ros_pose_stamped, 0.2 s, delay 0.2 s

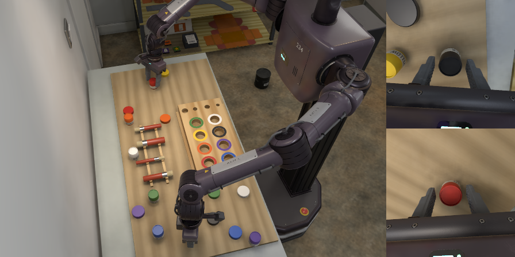R 559 -385 51, 15 9 -98, 49 -87 -1, 53. L 617 363 48, 0 0 -100, 37 93 0, 53. Base. Camera 758 803 1204, -20 -59 -78, -95 31 0
right_pose: {position: {x: 0.5594, y: -0.3846, z: 0.0507}, orientation: {x: -0.964, y: -0.253, z: -0.084, w: 0.026}}
right_gripper: {position: 0.0527}
left_pose: {position: {x: 0.6171, y: 0.3635, z: 0.0482}, orientation: {x: 0.187, y: 0.982, z: 0.000, w: 0.000}}
left_gripper: {position: 0.0535}
base: {forward: 0.0000, left: 0.0000, turn_left: 0.000}

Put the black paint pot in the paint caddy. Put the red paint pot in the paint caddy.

right_pose: {position: {x: 0.5590, y: -0.3842, z: 0.0506}, orientation: {x: -0.963, y: -0.253, z: -0.087, w: 0.024}}
right_gripper: {position: 0.0095}
left_pose: {position: {x: 0.6171, y: 0.3637, z: 0.0482}, orientation: {x: 0.187, y: 0.982, z: 0.000, w: -0.001}}
left_gripper: {position: 0.0001}
base: {forward: 0.0000, left: -0.0002, turn_left: 0.000}
